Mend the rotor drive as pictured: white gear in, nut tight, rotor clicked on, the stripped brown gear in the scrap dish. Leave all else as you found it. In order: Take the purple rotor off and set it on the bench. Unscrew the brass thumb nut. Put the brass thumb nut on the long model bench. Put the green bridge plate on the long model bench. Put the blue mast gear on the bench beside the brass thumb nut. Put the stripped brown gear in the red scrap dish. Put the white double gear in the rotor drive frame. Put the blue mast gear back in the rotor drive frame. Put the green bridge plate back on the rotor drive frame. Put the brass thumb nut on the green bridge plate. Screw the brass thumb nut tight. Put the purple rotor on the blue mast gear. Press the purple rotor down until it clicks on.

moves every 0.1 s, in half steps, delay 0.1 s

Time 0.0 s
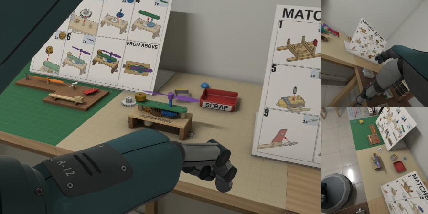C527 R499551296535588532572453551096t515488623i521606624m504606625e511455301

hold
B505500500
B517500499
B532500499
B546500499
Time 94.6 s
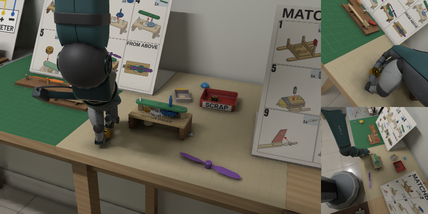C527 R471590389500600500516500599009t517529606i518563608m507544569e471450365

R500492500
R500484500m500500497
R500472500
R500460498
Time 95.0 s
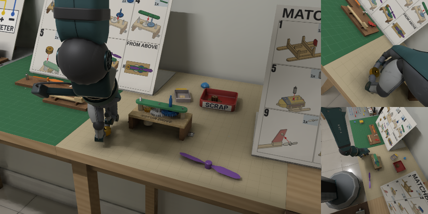C527 R471588389500600500516500599009t517529607i518563608m507544566e471448366

R500436500m500501498
R502420502
R511426511498502500500
R527448520498506500500
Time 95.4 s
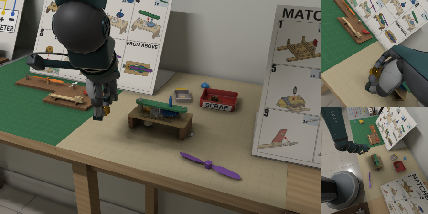C527 R471574390500600501516499599009t517529607i518563608m507545564e471436366

R545472536500510500500
R559490547500512500500
R560498551500512500500
R557502545500510500500
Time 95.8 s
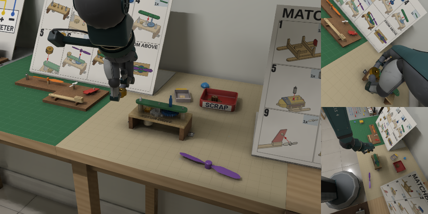C527 R480569397500600500523500597009t517529607i518563608m507545564e476429365

R544506531500508500500
R531512520
R517512511500502500500
R506508502
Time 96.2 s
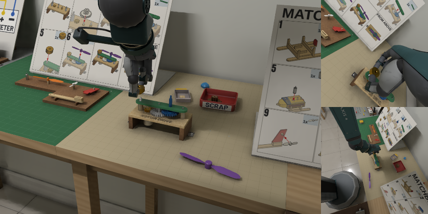C527 R488571403500600500527500596009t517529607i518563608m507545564e481431364

R502504500
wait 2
R500498500
hold
R500504500500498498500
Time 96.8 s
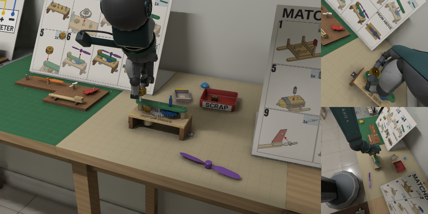C527 R489572404500600500528500596009t517529607i518563608m507545564e481432364

R500510500500496498500
R498512500
R498512500i500496498m500500499
R500508500t500501499i500498499
